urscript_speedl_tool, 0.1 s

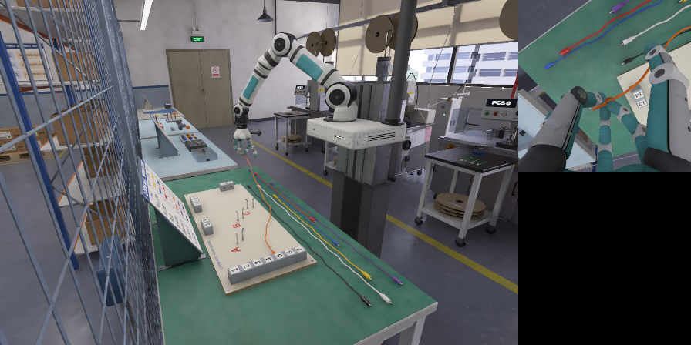R -108 453 1519, 0 100 0, -84 0 -53, 7, tips 0 -11 144, 89 -29 145, 6 10 144, -6 10 145, -89 -29 145. Base. Camera 1443, -1 36 93, 100 4 0

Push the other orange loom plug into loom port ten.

speedl(in_tool([0.053, 0.069, -0.225, -0.02, 0.02, 0.12]), a=5)
rq_move(247)
set_thumb([0.000, 0.000, 0.000])
set_index([0.000, 0.000, 0.000])
set_middle([0.000, 0.000, 0.000])
set_ring([0.000, 0.000, 0.000])
set_little([0.000, 0.000, 0.000])
set_base([0.000, 0.000, 0.00])
